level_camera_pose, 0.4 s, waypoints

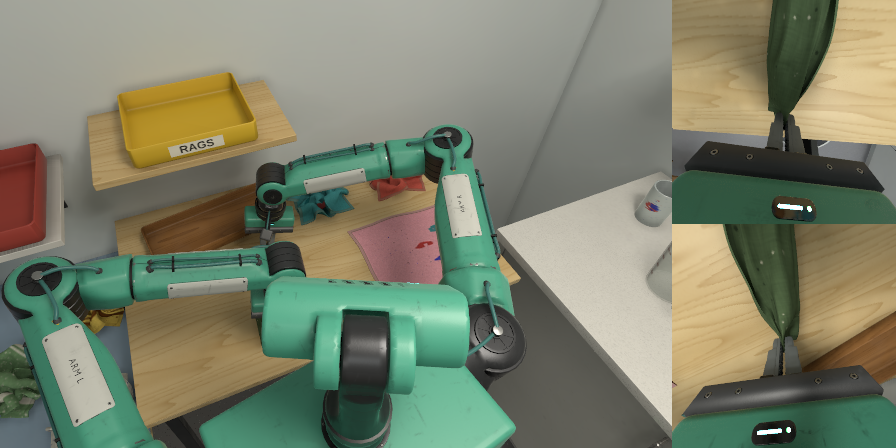R -168 855 695, -17 99 -2, -97 -17 -18, 5. L -125 855 473, -17 99 -4, 97 17 18, 4. Base. Camera 921, 0 74 67, 100 -1 0
R458714424483599498403483482005 L469714368483599496597517518004 B500500500

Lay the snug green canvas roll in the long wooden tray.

R457709423483599498403483482000 L467709368483599496597517518000
